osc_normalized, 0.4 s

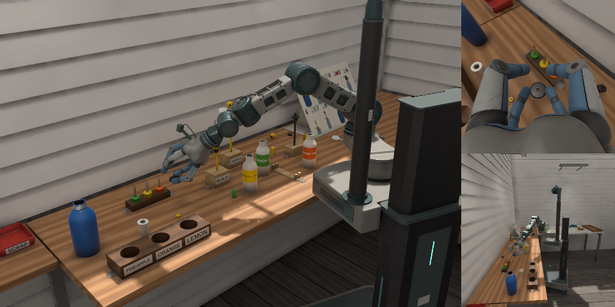R 365 623 130, 29 71 -64, 49 -68 -54, 50, tips 0 -34 158, 35 0 157, 0 35 158, -36 0 158. Base. Camera -1090 977 859, 85 -34 -41, -38 -92 -3

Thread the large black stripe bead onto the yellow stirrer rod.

[0.092, -0.277, 0.503, -0.003, -0.004, -0.076, 0.41, 0.000, 0.000, 0.000, 0.000, 0.000, 0.000, 0.000, -0.002, -0.008, 0.008, 0.000, -0.004, 0.000, 0.000, 0.000]
